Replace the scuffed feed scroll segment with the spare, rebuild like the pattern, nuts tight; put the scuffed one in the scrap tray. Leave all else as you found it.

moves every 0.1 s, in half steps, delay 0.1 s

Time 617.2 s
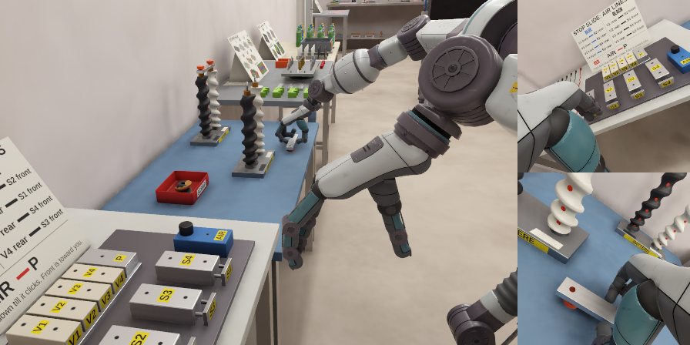C523 R529661697500600500403500522017t524531633i525584635m509554593e632550635 L528583377500600500600500500119t522514652i530370654m506370654e632542291

hold
Rt500502500i500495500
Rt500503500i500501500
Rt500500499i500499499
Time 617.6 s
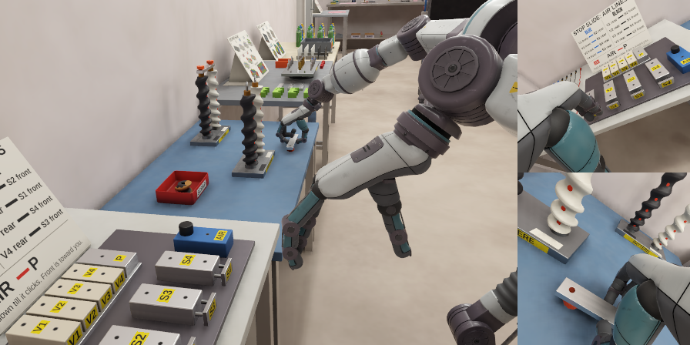C523 R529661697500600500403500522012t524534634i526580635m509554593e632550635 L528583377500600500600500500119t522514652i530370654m506370654e632542291

Rt501504498i501495498m500500497
R500500500t501507497i502490496m500499496
Rt501509497i502490496m500500496
Rt501510497i502490496m500500496
R500494500m500500496
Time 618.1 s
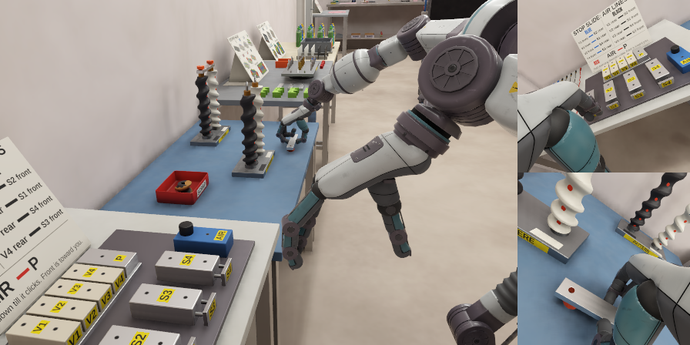C523 R529661697500600500403500522010t524535633i527578635m509554589e632550635 L528583377500600500600500500119t522514652i530370654m506370654e632542291

R500474500m500500496
R499450497m500500496
R498428492
R492418482i501490496m500500496
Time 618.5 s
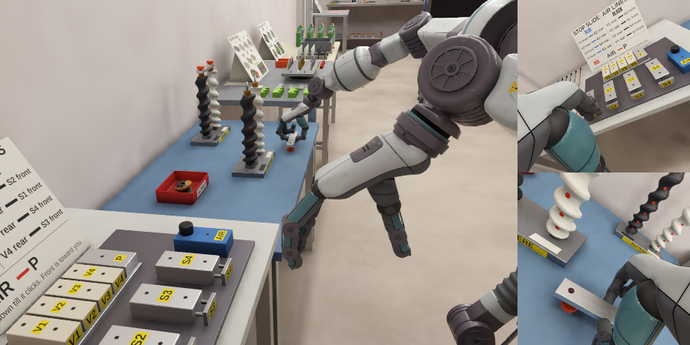C523 R529656697500600500403500523010t524535633i527578635m509554584e635547635 L528583377500600500600500500119t522514652i530370654m506370654e632542291

R489416475
R485422466
R481426461m500501498e532478500 Le502500501
R482426459
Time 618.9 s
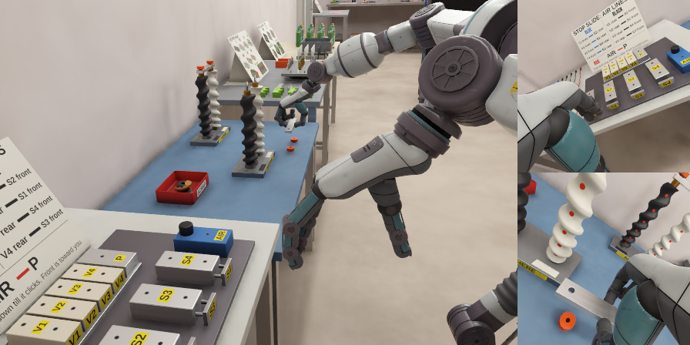C523 R527639692500600501403499523010t524535633i526578635m509554580e642539636 L528583377500600500600500500119t522514652i530370654m506370654e632542291

R480424458498498499500
R483426458
R481426457
R481426457
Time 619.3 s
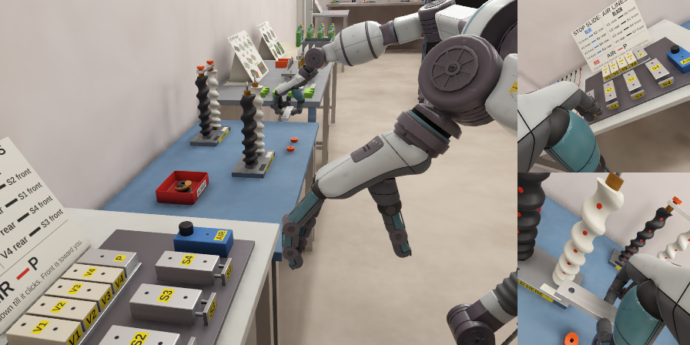C523 R523622682500600501402500522010t524535633i526578635m509555579e649534636 L528583377500600500600500500119t522514652i530370654m506370654e631542291

R480426458
R480426458
R482426459
R481428457
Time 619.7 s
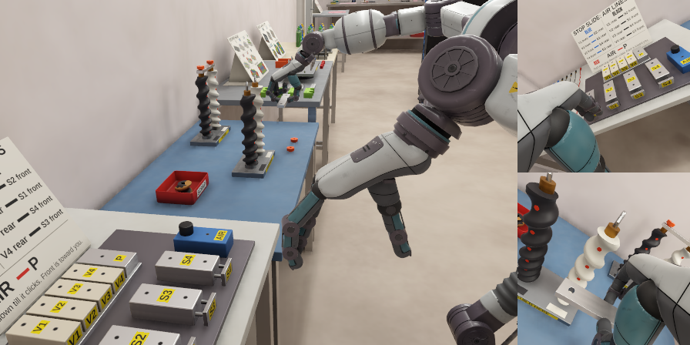C523 R519606673500600500402500522010t524535633i526578635m509555579e651532635 L528583377500600500600500500119t522514652i530370654m506370654e631542291

R481428457
R481426457e500502500
R480426458e497508501
R477426459
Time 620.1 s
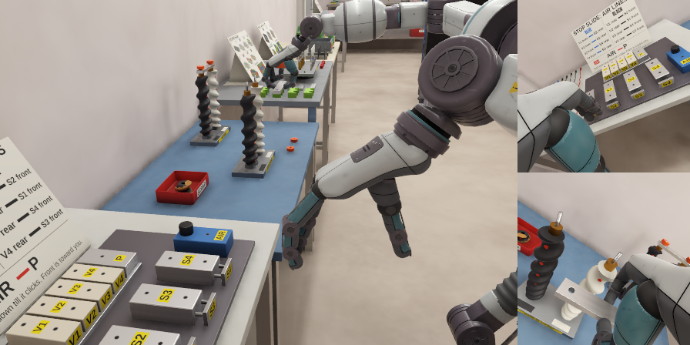C523 R515591664500600500402500522010t524535633i526578635m509555579e652532635 L528583377500600500600500500119t522514652i530370654m506370654e631542291

R469430461500498500500
R458440469
R438456483
R423474493
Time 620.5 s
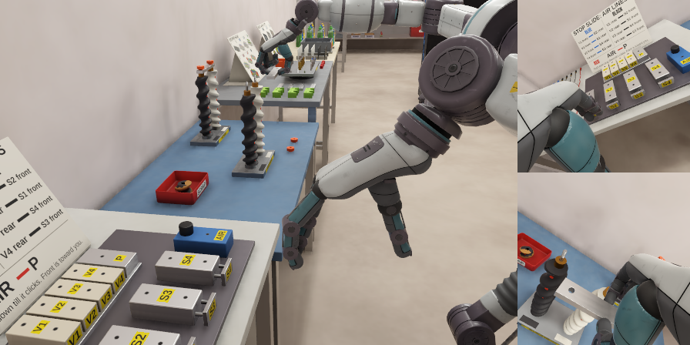C523 R510578657500600501402500521010t524535633i526578635m509555579e647533636 L528583377500600500600500500119t522514652i530370654m506370654e632542291

R421494484
R431506472
R449510461
R465506461
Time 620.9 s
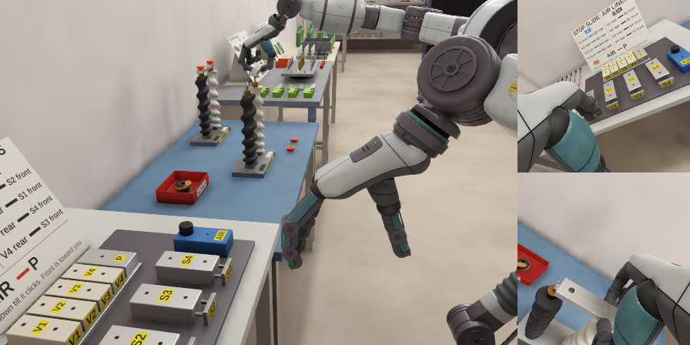C523 R493576653500600500402500521010t524535633i526578635m509555579e629541635 L528583377500600500600500500119t522514652i530370654m506370654e631542291

R482502476
hold
hold
hold
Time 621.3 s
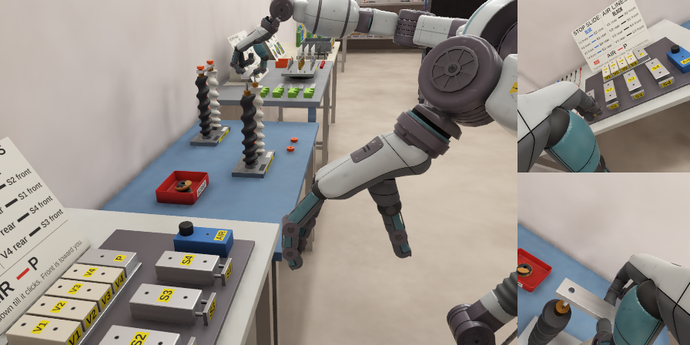C523 R489577648500600500402500521010t524535633i526578635m509555579e627542634 L528583377500600500600500500119t522514652i530370654m506370654e632542291

hold
R502508501500502500500
R505518503
R505522503500502500500
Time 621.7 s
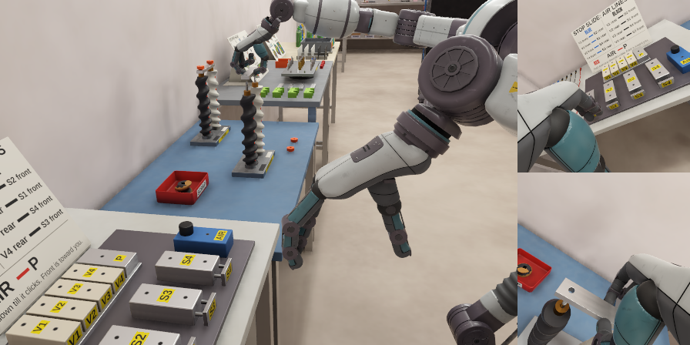C523 R489578649500600500402500522010t524535633i526578635m509555579e627542634 L528583377500600500600500500119t522514652i530370654m506370654e632542291

R501516503
R500508500
hold
hold
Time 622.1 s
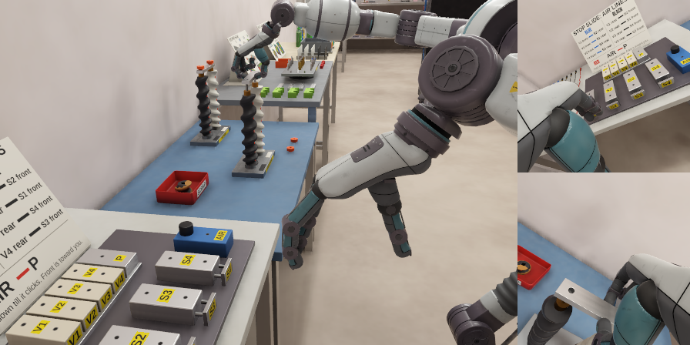C523 R490581649500600500403500523010t524535633i526578635m509555579e628542635 L528583377500600500600500500119t522514652i530370654m506370654e632542291

hold
R500514500
R498526499
R498522499
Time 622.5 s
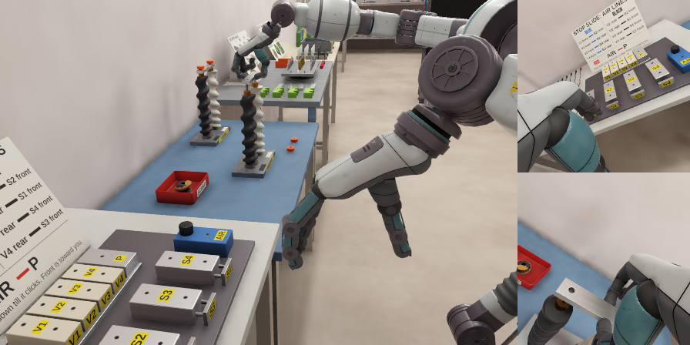C523 R490583649500600500403500523010t524535633i526578635m509555579e628542635 L528583377500600500600500500119t522514652i530370654m506370654e632542291

R500508500
R500502500
hold
R499500497
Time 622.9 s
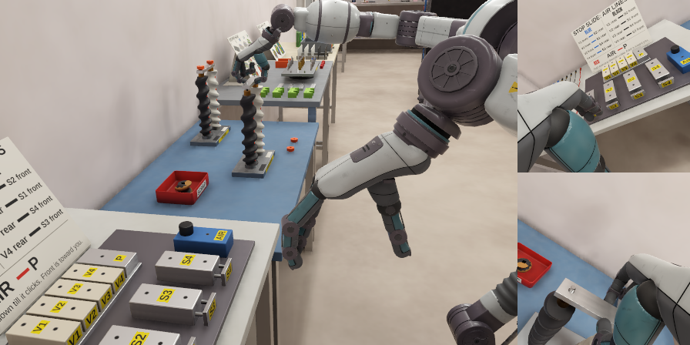C523 R490586649500600500403500523010t524535633i526578635m509555579e628542635 L528583377500600500600500500119t522514652i530370654m506370654e632542291

R501500498
hold
R503502499
R500504500
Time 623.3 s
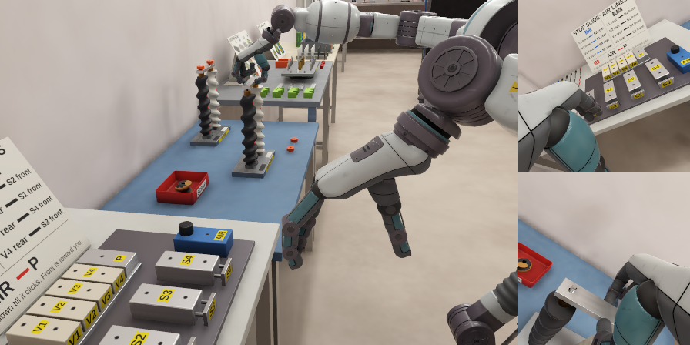C523 R490586649500600500403500523010t524535633i526578635m509555579e629542635 L528583377500600500600500500119t522514652i530370654m506370654e632542291

R500506500
R500510500
R500510500
hold
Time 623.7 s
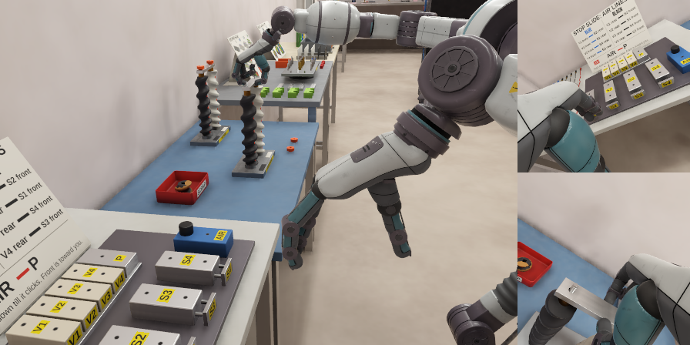C523 R490587649500600500403500523010t524535633i526578635m509555579e629542635 L528583377500600500600500500119t522514652i530370654m506370654e632542291

hold
R500502500t501507498i502492497
Rt500502499i500497499
Rt500499500i499500500
Ri500501500
Rt500499500
Rt500499500i500501500
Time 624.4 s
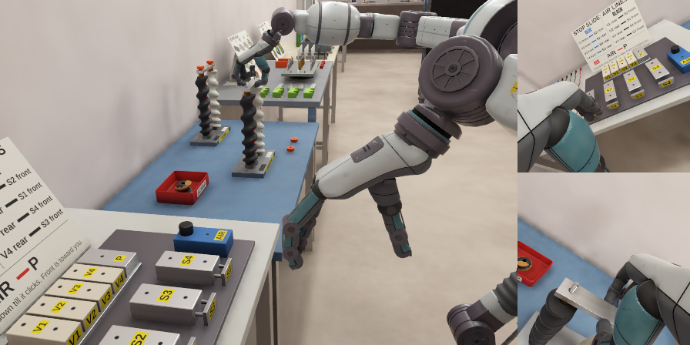C523 R490588649500600500403500523013t524534633i526580636m509555579e629542635 L528583377500600500600500500119t522514652i530370654m506370654e632542291

Rt500497500i499503500
Rt500492500i498508499m500499504
Rt500491500i499509499m500499508
Rt500496500i499506500m500499510
R500496500t500501500i500502500m500500508
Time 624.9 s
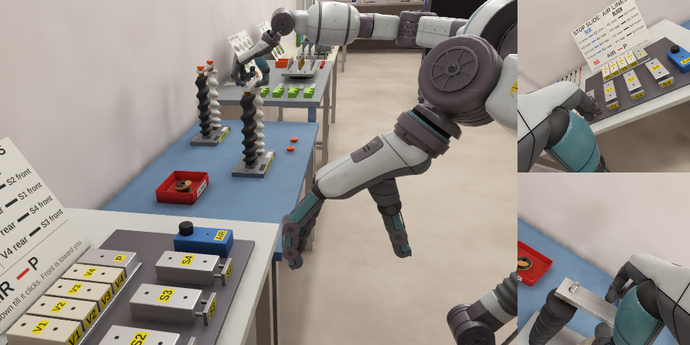C523 R490588649500600500403500523025t524526633i525588635m509554584e629543635 L528583377500600500600500500119t522514652i530370654m506370654e632542291

R500476500m500500506
R500454500
R500430500
R500418500m500501501
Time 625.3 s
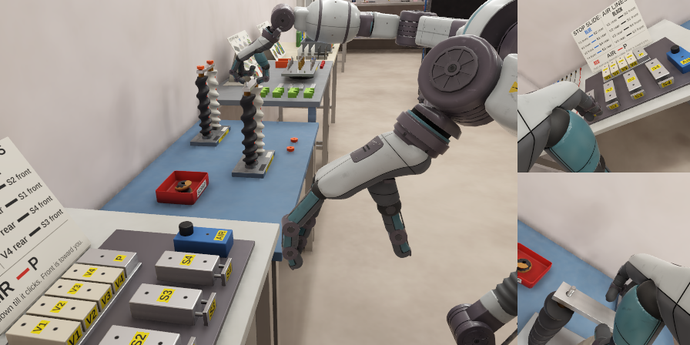C523 R490582649500600500403500522023t524528633i525589635m509554592e628542635 L528583377500600500600500500119t522514652i530370654m506370654e632542291

R500424500
R498446499
R498474499
R499490502
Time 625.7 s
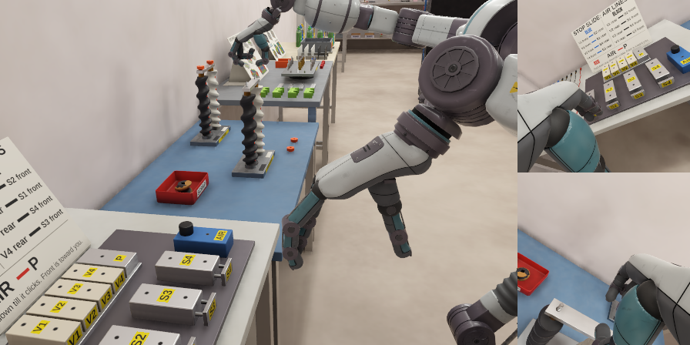C523 R490568649500600500403500523023t524528633i525589635m509555593e625542634 L528583377500600500600500500119t522514652i530370654m506370654e632542291

hold
hold
hold
Rt501497505i500504507m500500505
Rt500487515i501517517m498506527
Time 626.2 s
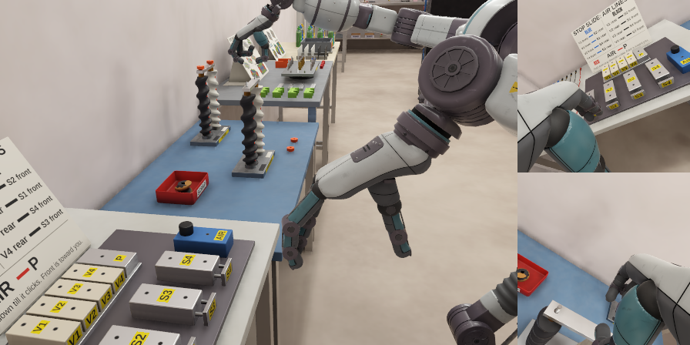C523 R490567649500600500403500523023t524528633i525589635m509555593e625542634 L528583377500600500600500500119t522514652i530370654m506370654e632542291

Rt500471519i502531518m498527550
Rt497464513i505534510m501566553
Rt499474504i504519502m504568533
Rt498487499i506507499m501547510
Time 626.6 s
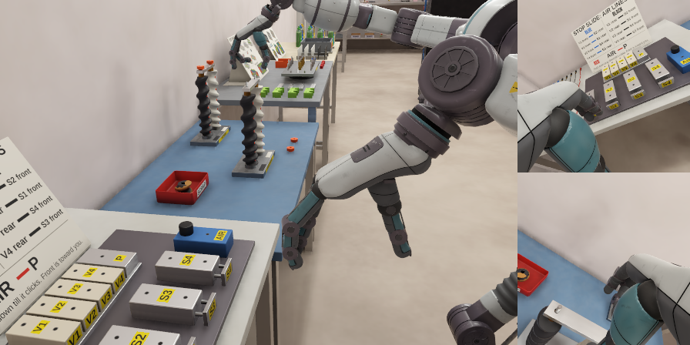C523 R490567649500600500403500522097t523495653i528626654m508598652e625542634 L528583377500600500600500500119t522514652i530370654m506370654e632542291

Rt499495499i505501500m500519500
hold
hold
Ri500502499m500501500
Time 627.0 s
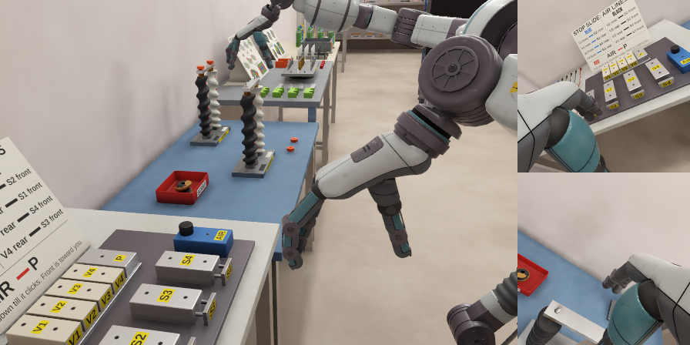C523 R490567649500600500403500523119t521486652i534629654m509630654e625542634 L528583377500600500600500500119t522514652i530370654m506370654e632542291

R507496508t500503501i500496501m500497500
R519488527t500506501i500493500m500493500
R535484551500498500500t500509501i500492500m500490500
R552488574t500510501i500493499m500489500
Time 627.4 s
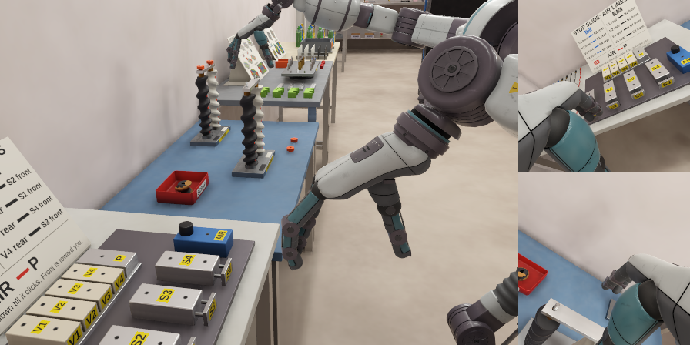C523 R492566653500600500403500522111t522491653i534621656m509625654e628541635 L528583377500600500600500500119t522514652i530370654m506370654e632542291

R563504587500498500500t500510500i500492499m500489500
R561530586500496500500t500510500i500491500m500489500
R554558578t500510500i500490500m500489500
R545580566500498500500t500510500i500490500m500489500
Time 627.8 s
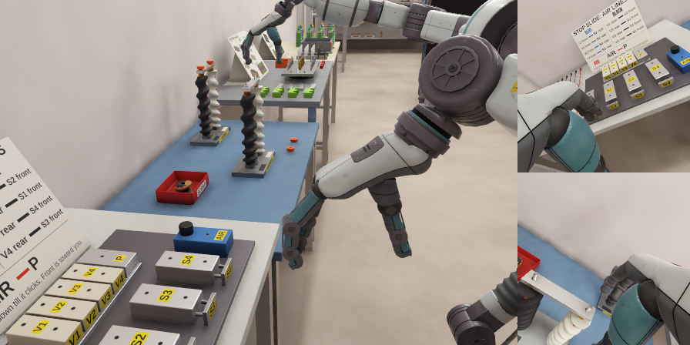C523 R505569670500600500402500520086t522504653i534611655m509611654e638537635 L528583377500600500600500500119t522514652i530370654m506370654e632542291

R538594554500498500500t500511500i500490500m500489500
R535600548500496500500t500510500i500489500m500489500e524498502
R535600548t500509500i500495500m500495500e515502502
R533598547t500502500i500495500m500495500e509504501
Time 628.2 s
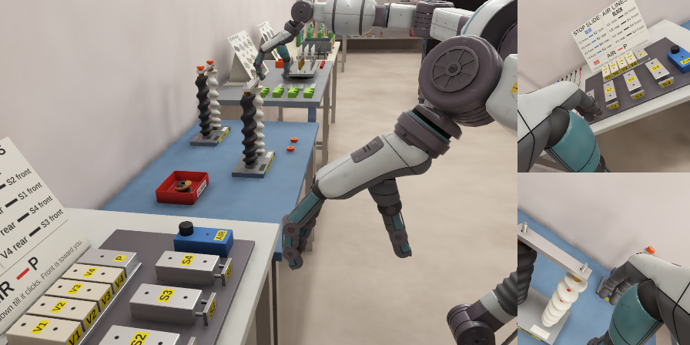C523 R512586680500600500402500518063t522515654i534599655m509599655e642536636 L528583377500600500600500500119t522514652i530370654m506370654e632542291

R533600547500498500500t500502500
R534602545t500503500
R534600545500498500500i500498500
R534600545500498500500t500501500i500499500
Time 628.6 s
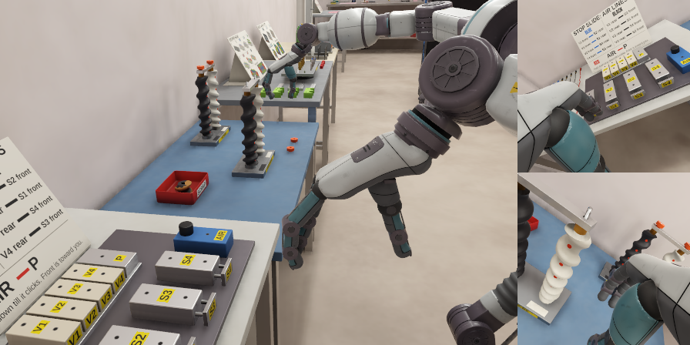C523 R519607690500600500401500516054t522519654i534595655m509594654e642537636 L528583377500600500600500500119t522514652i530370654m506370654e632542291

R533600547500496500500t500501500
R533600547
R533600547502498501500
R532598544502498501500
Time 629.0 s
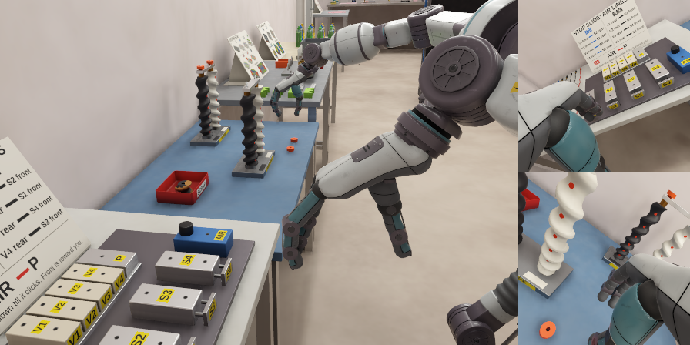C523 R526631701500600500401500514052t522521654i533594655m509594654e636544635 L528583377500600500600500500119t522514652i530370654m506370654e632542291

R528588539
R521568531500498500500
R514544520
R507518508
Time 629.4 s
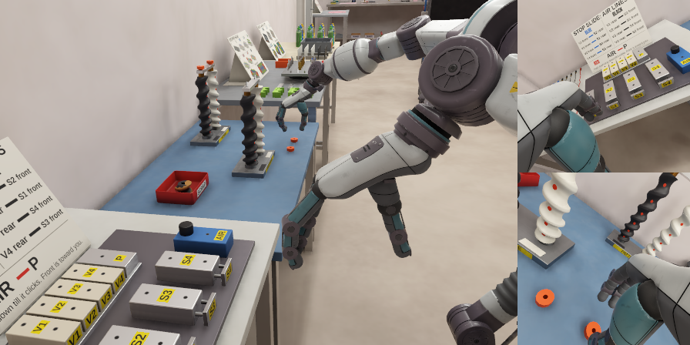C523 R532648709500600499401500512052t522521654i533594655m509594654e629552634 L528583377500600500600500500119t522514652i530370654m506370654e632542291

hold
hold
R500500500
R500504500
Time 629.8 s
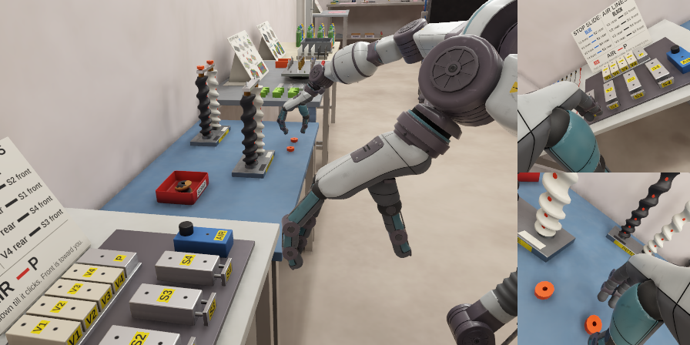C523 R532649710500600500401500512052t522521654i533594655m509594654e629552634 L528583377500600500600500500119t522514652i530370654m506370654e632542291

R500518500
R500536500e482514494
R498542499
R499536502
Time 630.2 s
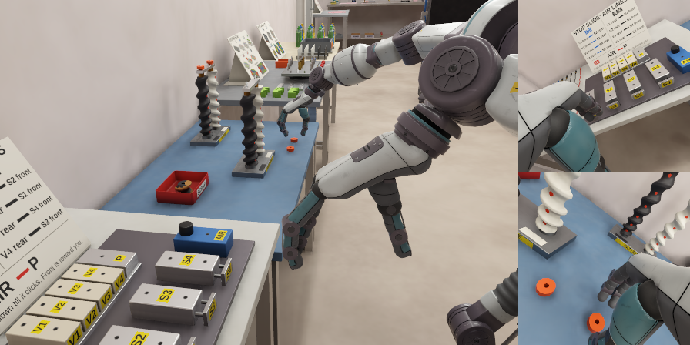C523 R532654709500600500401500512052t522521654i533594655m509594654e626555633 L528583377500600500600500500119t522514652i530370654m506370654e632542291

R502526501
hold
hold
R500498500
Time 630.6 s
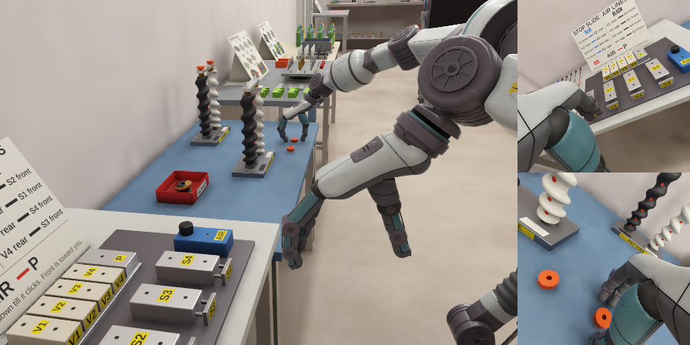C523 R532658710500600500401500512052t522521654i533594655m509594654e624557633 L528583377500600500600500500119t522514652i530370654m506370654e632542291

Rt500502500i500498500m501499500
Rt500505500i500494500m501495500
Rt500505500m500495500
Rt500505500i500494500m500495500
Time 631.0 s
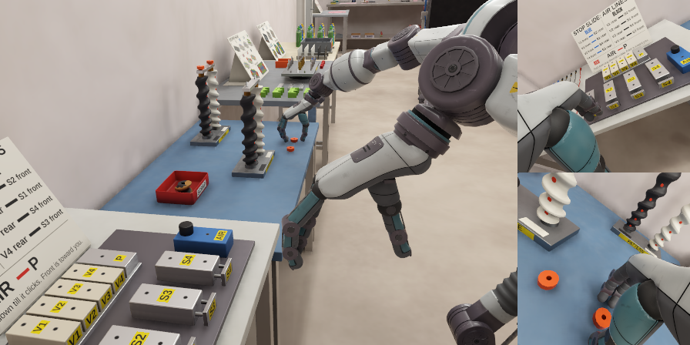C523 R532658710500600500401500512048t522523654i533591655m509592654e624557633 L528583377500600500600500500119t522514652i530370654m506370654e632542291

Rt500505500i500494500m500495500
Rt499505500i500494500m500495500
Rt499505500i500494500m500495500
Rt500505500i500494500m500495500
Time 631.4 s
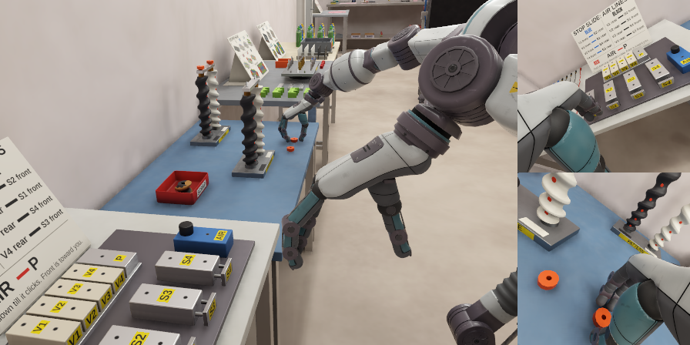C523 R532658710500600500401500512033t521530654i533583655m509585654e624557633 L528583377500600500600500500119t522514652i530370654m506370654e632542291

Rt500505500i500494500m500495500
Rt500505500i500494500m500495500
Rt500501500i500494500m500495500
Rt500505499i500498499m500498499
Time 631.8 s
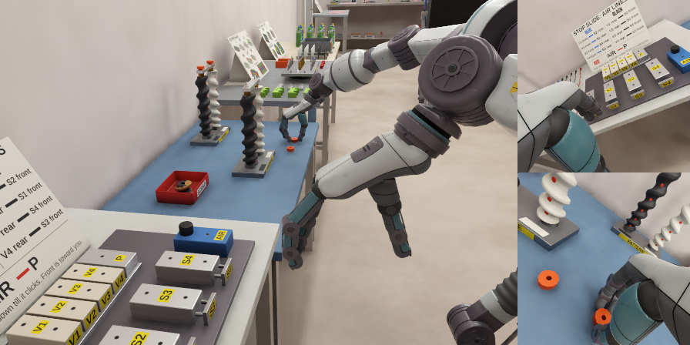C523 R532658710500600500401500512024t521534654i534576655m509580655e624557633 L528583377500600500600500500119t522514652i530370654m506370654e632542291

Rt501511497i499497498m500497498
Rt501516496i499496498m499496498
Ri499494498m499495498
Ri499493498m500493498
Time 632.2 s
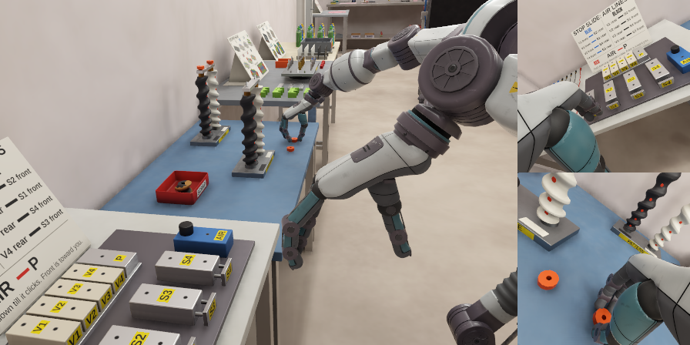C523 R532658710500600500401500512021t522536653i534576655m509580655e624557633 L528583377500600500600500500119t522514652i530370654m506370654e632542291

Ri499493498
hold
hold
R500498500
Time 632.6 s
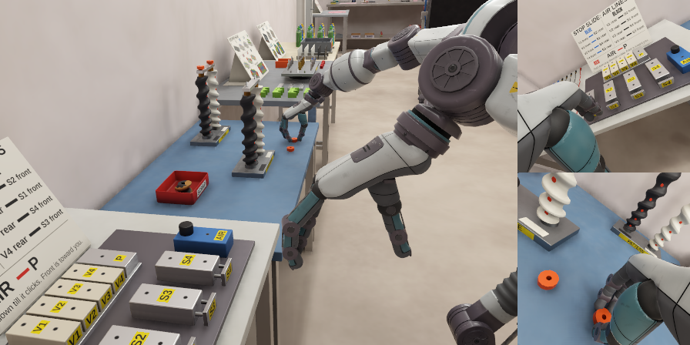C523 R532658710500600500401500512021t521536653i534575654m509580655e624557633 L528583377500600500600500500119t522514652i530370654m506370654e632542291

R500496500
R500494500
R500490500
R500474500
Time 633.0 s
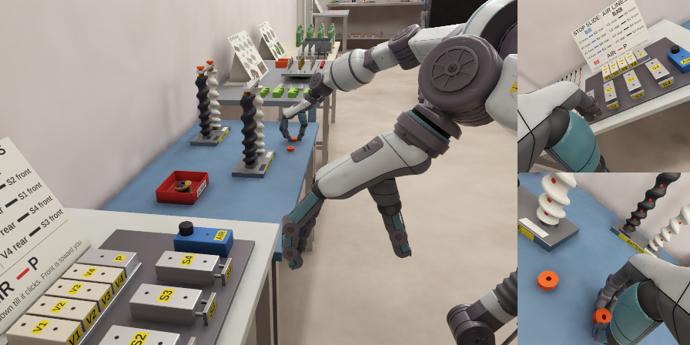C523 R532657710500600500401500512020t521536653i534575654m509580655e625556633 L528583377500600500600500500119t522514652i530370654m506370654e632542291

R499450497
R497424489500496500500
R496404479500492500500
R491396467500488500500
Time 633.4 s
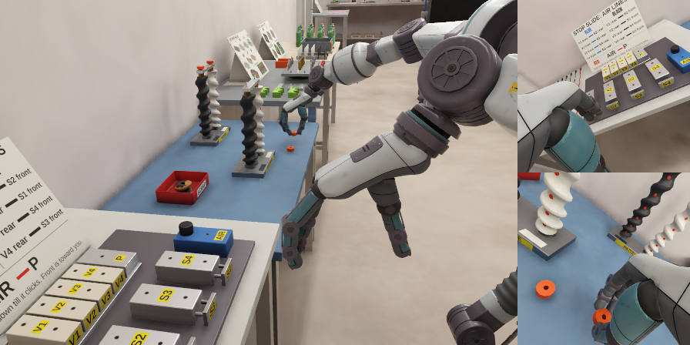C523 R532645708500600500401500510020t521536653i534574654m509580655e632548635 L528583377500600500600500500119t522514652i530370654m506370654e632542291

R487398458500484500500
R484402452498480499500
R485402450498480499500
R485404450497480501500
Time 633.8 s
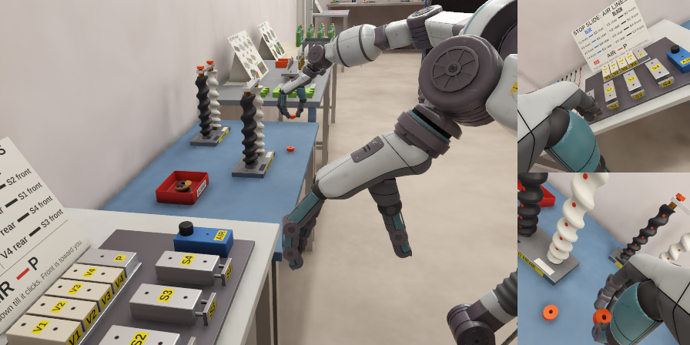C523 R529624699500600501400500499021t521536653i534575654m509580655e641539636 L528583377500600500600500500119t522514652i530370654m506370654e632542291

R484402452497480501500
R481402450498480499500t502513497m499492497
R477402452498480499500
R467406453497480501500
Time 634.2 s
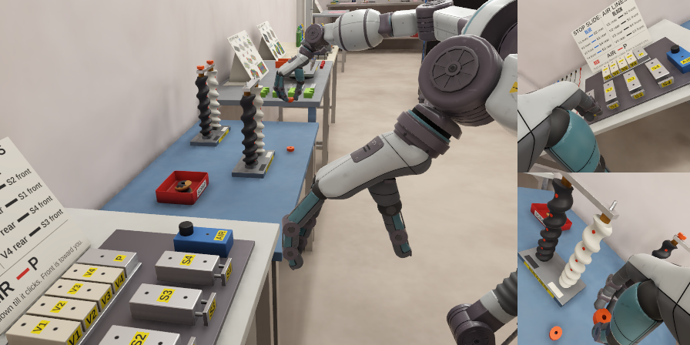C523 R527606690500600501401500486021t521536653i534575654m509580655e644536636 L528583377500600500600500500119t522514652i530370654m506370654e631542291

R455410453497480501500
R444414456498480499500
R438418459498480499500
R429424463498480499500
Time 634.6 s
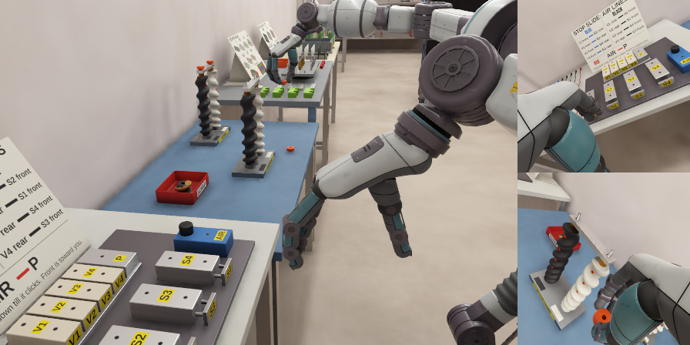C523 R517584679499600501404500470021t522536653i534575654m509579655e635539635 L528583377500600500600500500119t522514652i530370654m506370654e631542291

R421430466498480499500e394520487
R417446456499482497500e393510482
R413460447501486498500
R428484444
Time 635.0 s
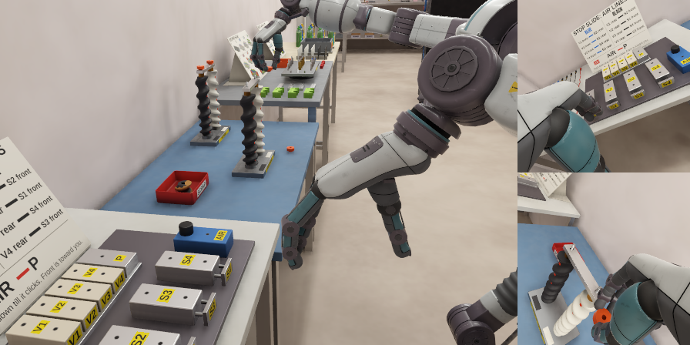C523 R504572673500600500409500460021t522536653i534575654m509579655e620542633 L528583377500600500600500500119t522514652i530370654m506370654e631542291

R455502458
R479504476
hold
hold
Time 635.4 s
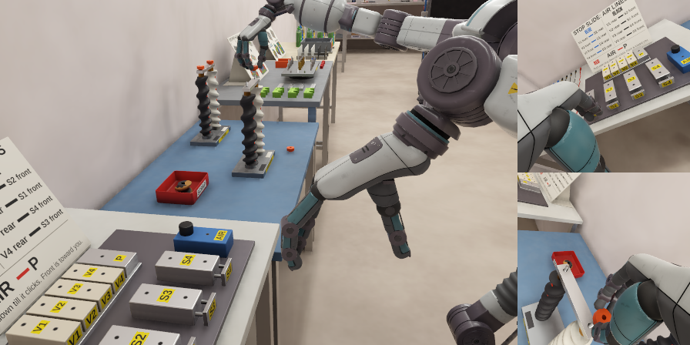C523 R493570664501600500410501457021t522536653i534575654m509579655e611543631 L528583377500600500600500500119t522514652i530370654m506370654e631542291

hold
hold
hold
R504512498501500503500
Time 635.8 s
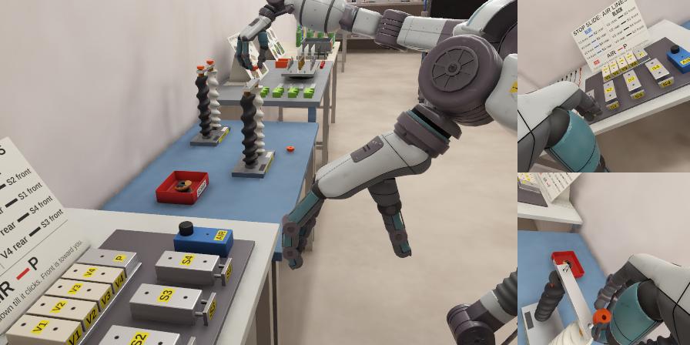C523 R493570664500600500410500457021t522536653i534575654m509579655e611543631 L528583377500600500600500500119t522514652i530370654m506370654e632542291

R506522497
R505524499t500513497m500493497
R502518501
hold
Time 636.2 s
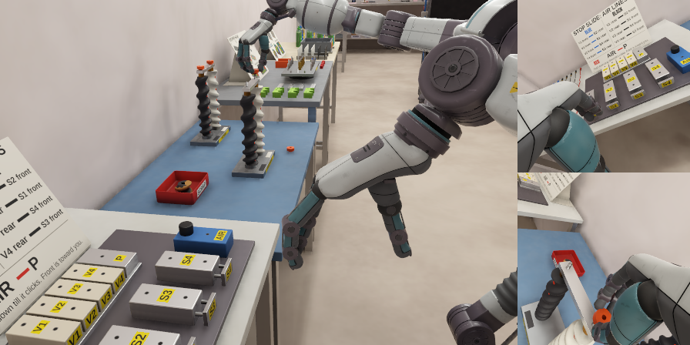C523 R494574663499600501410500457021t522536653i534575654m509579655e614543632 L528583377500600500600500500119t522514652i530370654m506370654e632542291

hold
hold
hold
R500510500
R500518500500504500500
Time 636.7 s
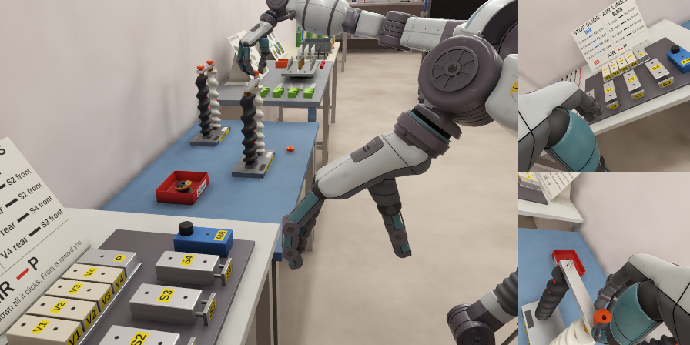C523 R494575663499600501410499457021t521536653i534575654m509579654e614544632 L528583377500600500600500500119t522514652i530370654m506370654e632542291

R500514500500522500500
R500504500499542502500
R500502500502560501500
R500502500502572501500
